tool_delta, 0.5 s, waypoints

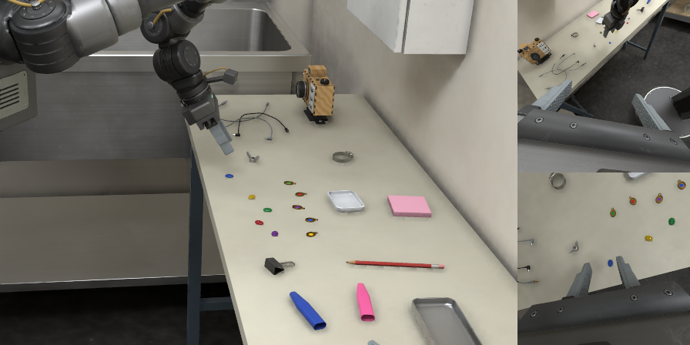R -32 695 1687, 51 86 8, 9 3 -100, 45. L -370 524 1945, 68 62 -39, -68 32 -66, 110. Camera 1571, 2 41 91, 100 -5 0

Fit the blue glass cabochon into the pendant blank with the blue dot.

R481501530486494517500 L501500500
